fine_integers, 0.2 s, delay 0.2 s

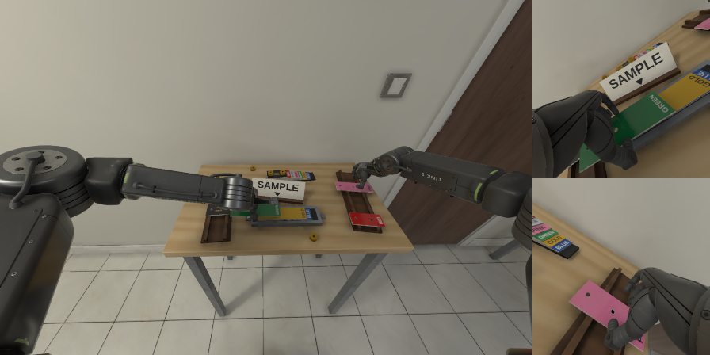R 659 -364 46, 2 16 -99, 99 -13 0, 33, tips 13 8 92, 13 71 92, 5 36 62, -8 33 56, -18 32 50. L 510 19 63, 0 -15 -99, -100 -3 0, 28, tips 13 -12 91, 13 -68 91, 5 -38 54, -8 -35 49, -17 -32 45. Base. Camera 140 -3 506, 77 -2 -64, -2 -100 0
65877,-36405,4587,-22766,-19976,-1897,3278,1328,812,9203,1250,7055,9184,500,3644,6243,-849,3347,5578,-1804,3248,5020,50952,1925,6267,21754,-21111,1570,2832,1320,-1202,9098,1331,-6827,9132,503,-3761,5449,-835,-3489,4906,-1709,-3188,4509,0,0,0

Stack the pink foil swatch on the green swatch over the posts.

65870,-36409,4572,-22758,-19971,-1906,3297,1321,808,9198,1232,7057,9176,501,3645,6253,-852,3339,5569,-1782,3251,5032,52889,-5461,5921,21474,-21362,1715,1308,1368,-1675,8944,1343,-6322,9074,505,-3769,5450,-891,-3423,4921,-1726,-3265,4577,5,5,-1
